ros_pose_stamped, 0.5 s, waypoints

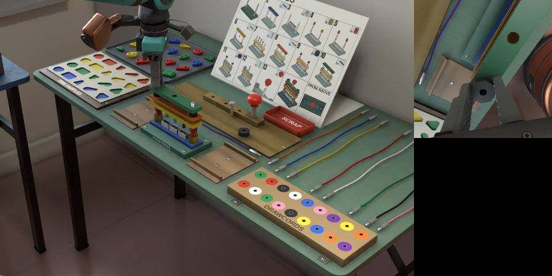R 674 104 136, 0 0 -100, -70 -71 0, 28. Base. Camera -114 -1031 811, 55 65 -52, 77 -64 1
pose: {position: {x: 0.6736, y: 0.1045, z: 0.1364}, orientation: {x: -0.926, y: 0.378, z: 0.000, w: 0.001}}
gripper: {position: 0.0276}
base: {forward: 0.0000, left: 0.0000, turn_left: 0.000}

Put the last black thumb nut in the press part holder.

pose: {position: {x: 0.6733, y: 0.1046, z: 0.1391}, orientation: {x: -0.954, y: 0.300, z: 0.000, w: 0.000}}
gripper: {position: 0.0147}
